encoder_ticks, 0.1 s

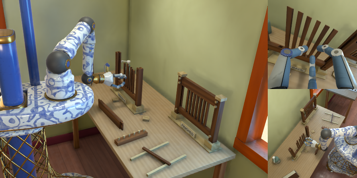R joints -55 65 1 122 44 -84 101, 479 312 884, 96 19 -21, 16 -98 -12, 30, tips 0 -23 147, 20 11 147, -20 11 147. Torso joints 591. Base. Camera -12 -1296 1635, 30 85 -44, 95 -32 4
1423,2784,2060,3436,2545,1097,3201,30,0,-23,147,20,11,147,-20,11,147,591,0,0,2048

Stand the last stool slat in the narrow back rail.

1479,2727,2058,3523,2524,1155,3271,30,0,-23,147,20,11,147,-20,11,147,591,0,0,2048
